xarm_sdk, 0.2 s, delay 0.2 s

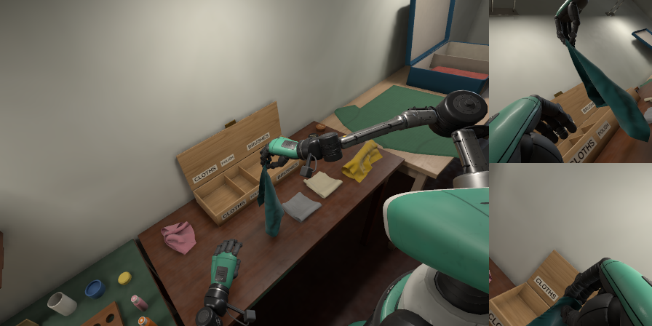R 574 -49 1145, 48 18 -86, 81 30 51, 0, tips 16 45 122, 21 57 125, 5 56 124, -12 53 122, -27 55 109. L 511 170 938, 47 -61 -64, -40 50 -77, 40, tips 15 -20 124, 21 -74 126, 4 -74 125, -12 -75 122, -28 -76 109. Base. Camera 97 329 1692, 65 -40 -65, -62 -77 -15
right.set_servo_cartesian([574.2, -49.0, 1144.6, 149.5, 0.0, 110.7])
right.set_gripper_position(0)
right.move_thumb(15.8, 45.2, 121.6)
right.move_index(21.4, 57.0, 124.7)
right.move_middle(4.6, 55.9, 123.9)
right.move_ring(-12.3, 53.2, 121.9)
right.move_little(-27.2, 54.8, 109.0)
left.set_servo_cartesian([510.8, 169.9, 938.2, -129.7, -0.6, -141.9])
left.set_gripper_position(351)
left.move_thumb(14.6, -19.6, 124.4)
left.move_index(20.9, -74.3, 125.5)
left.move_middle(3.9, -74.2, 125.4)
left.move_ring(-12.4, -74.9, 121.7)
left.move_little(-27.8, -76.5, 109.5)
base.move(0.0, 0.0, 0.0)

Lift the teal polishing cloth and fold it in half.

right.set_servo_cartesian([571.9, -49.7, 1145.5, 149.8, 0.2, 117.3])
right.move_thumb(17.2, 56.8, 116.3)
right.move_index(20.5, 47.6, 120.7)
right.move_middle(4.7, 52.7, 122.5)
right.move_ring(-12.4, 53.8, 121.9)
right.move_little(-27.1, 54.8, 109.0)
left.set_gripper_position(354)
left.move_thumb(14.7, -19.4, 124.4)
left.move_index(20.9, -74.6, 125.6)
left.move_middle(3.9, -73.5, 125.3)
left.move_little(-27.8, -76.6, 109.4)
base.move(0.0, 0.1, 0.0)
